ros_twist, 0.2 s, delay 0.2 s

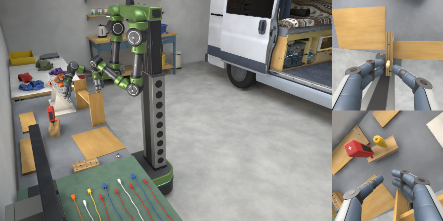R 552 -143 261, 27 8 -96, -49 -85 -21, 17, tips 0 -18 145, 12 17 147, -12 17 146. L 327 -57 305, 4 13 -99, 0 -99 -13, 18, tips 0 18 145, 12 -17 147, -12 -16 146. Base. Camera 788 1901 1045, -43 -79 -43, -88 48 -1

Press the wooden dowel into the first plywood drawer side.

right_twist: {linear: {x: 0.000, y: 0.000, z: 0.000}, angular: {x: 0.00, y: 0.00, z: 0.00}}
right_gripper: {position: 0.018}
right_thumb: {thumb_x: 0.000, thumb_y: 0.000, thumb_z: 0.000}
right_index: {index_x: 0.000, index_y: 0.000, index_z: 0.000}
right_middle: {middle_x: 0.000, middle_y: 0.000, middle_z: 0.000}
left_twist: {linear: {x: 0.018, y: 0.049, z: 0.021}, angular: {x: -0.31, y: 0.11, z: 0.00}}
left_gripper: {position: 0.018}
left_thumb: {thumb_x: 0.000, thumb_y: 0.000, thumb_z: 0.000}
left_index: {index_x: 0.000, index_y: 0.000, index_z: 0.000}
left_middle: {middle_x: 0.000, middle_y: 0.000, middle_z: 0.000}
cmd_vel: {linear: {x: 0.000, y: 0.000}, angular: {z: 0.00}}
